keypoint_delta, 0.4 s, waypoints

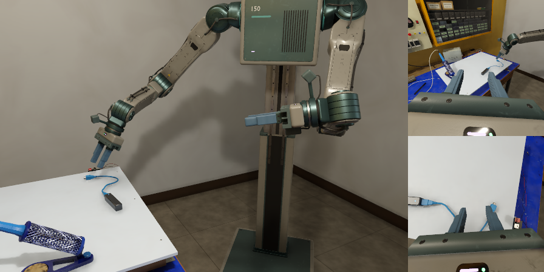R -396 440 1113, -45 85 -28, -70 -14 70, 40. L 116 199 773, -96 18 23, 26 14 95, 50. Camera 524, 0 29 96, 100 1 0

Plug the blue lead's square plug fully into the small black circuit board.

R499522534436471507484488537 L500500500
